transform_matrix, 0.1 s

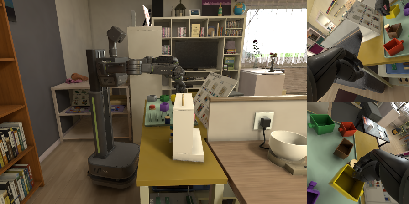R 611 -108 885, -6 -17 -98, 38 91 -18, 0, tips 13 34 105, 19 45 105, 5 45 105, -8 33 51, -18 33 46. L 582 279 952, 11 -9 -99, -76 64 -14, 6, tips 12 -31 104, 20 -48 105, 5 -49 105, -8 -34 55, -18 -33 50. Base. Camera 752 -1413 1200, -24 93 -27, 97 24 -2
right matrix: -0.922 0.381 -0.061 0.611 0.386 0.907 -0.166 -0.108 -0.008 -0.177 -0.984 0.885; gripper: 0.000; thumb: 0.013 0.034 0.105; index: 0.019 0.045 0.105; middle: 0.005 0.045 0.105; ring: -0.008 0.033 0.051; little: -0.018 0.033 0.046
left matrix: -0.644 -0.758 0.105 0.582 -0.765 0.638 -0.088 0.279 0.000 -0.137 -0.991 0.952; gripper: 0.006; thumb: 0.012 -0.031 0.104; index: 0.020 -0.048 0.105; middle: 0.005 -0.049 0.105; ring: -0.008 -0.034 0.055; little: -0.018 -0.033 0.050
base: 0.000 0.000 0.000

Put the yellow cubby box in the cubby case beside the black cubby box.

right matrix: -0.662 0.737 -0.133 0.618 0.749 0.652 -0.117 -0.119 0.001 -0.177 -0.984 0.915; thumb: 0.014 0.047 0.100; index: 0.018 0.039 0.102; middle: 0.004 0.039 0.102; ring: -0.008 0.033 0.049; little: -0.017 0.033 0.044
left matrix: -0.644 -0.758 0.105 0.582 -0.765 0.638 -0.087 0.279 -0.001 -0.136 -0.991 0.952; gripper: 0.005; thumb: 0.012 -0.030 0.104
